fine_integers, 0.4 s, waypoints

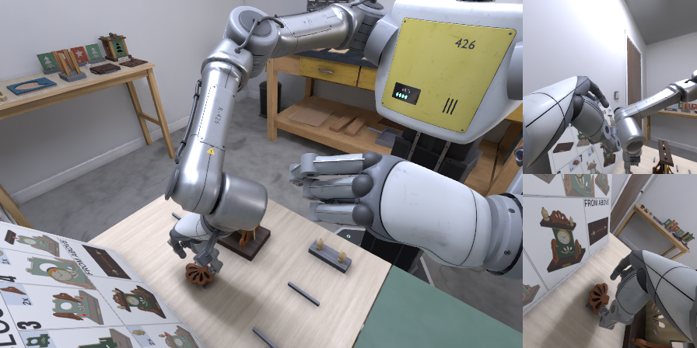R 733 -99 52, 4 2 -100, 37 -93 0, 41, tips 13 11 129, 16 90 131, 6 47 80, -11 43 71. L 637 107 342, 12 -85 -52, -71 29 -64, 27, tips 15 -21 122, 17 -81 123, 7 -47 80, -11 -43 71. Base. Camera 817 249 539, -47 -63 -61, -79 62 -2
73288,-9901,5216,-30723,-5901,-676,4120,1256,1119,12928,1630,9027,13105,623,4690,8036,-1084,4307,7130,63687,10703,34217,10500,-22837,13573,2722,1478,-2066,12208,1672,-8083,12316,682,-4732,7991,-1091,-4310,7146,0,0,0

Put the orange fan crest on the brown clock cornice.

73450,-9978,2273,-30704,-6033,-658,4131,1216,1194,12902,1616,8989,13085,621,4691,8046,-1086,4307,7139,63681,10726,34215,10500,-22838,13573,2685,1489,-2077,12211,1670,-8092,12316,683,-4734,8002,-1091,-4310,7156,7,8,2
